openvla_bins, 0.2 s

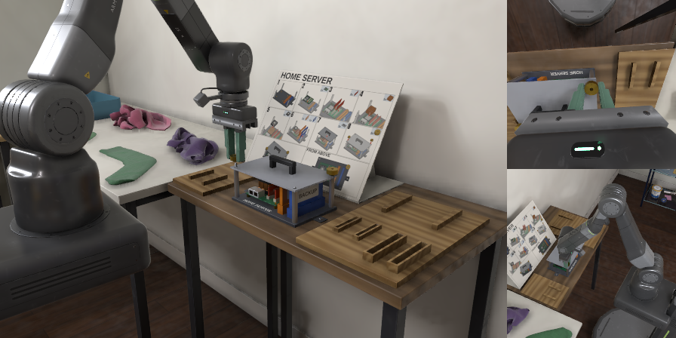R -43 -34 1121, 2 95 32, -67 -22 71, 25. Base. Camera 446, -2 -95 -32

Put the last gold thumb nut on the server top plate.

128 131 129 128 128 128 45 128 128 128
